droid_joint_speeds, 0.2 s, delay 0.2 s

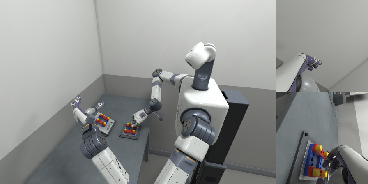R joints 76 52 -116 140 0 -63 39, 415 -122 50, 55 -23 -80, 42 91 3, 14, tips 17 26 106, 17 67 107, 7 43 74, -10 40 65, -22 39 59. L joints 28 39 1 114 97 -44 57, 542 188 426, 3 -99 13, -99 -5 -14, 96, tips 15 12 123, 21 -106 124, 4 -106 125, -13 -107 122, -28 -104 102. Torso joints 772. Camera 204 693 784, 19 -86 -48, -97 -22 0

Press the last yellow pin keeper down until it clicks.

[-0.06, -0.11, 0.03, -0.08, 0.01, -0.01, 0.04, 0.85, 0.000, 0.000, 0.000, 0.000, 0.000, 0.000, 0.000, 0.000, 0.000, 0.000, 0.000, 0.000, 0.000, 0.000, 0.000, 0.00, 0.00, 0.00, 0.02, -0.01, 0.01, 0.02, 0.00, 0.000, 0.000, 0.000, 0.000, 0.000, 0.000, 0.000, 0.000, 0.000, 0.000, 0.000, 0.000, 0.000, 0.000, 0.000, 0.000]
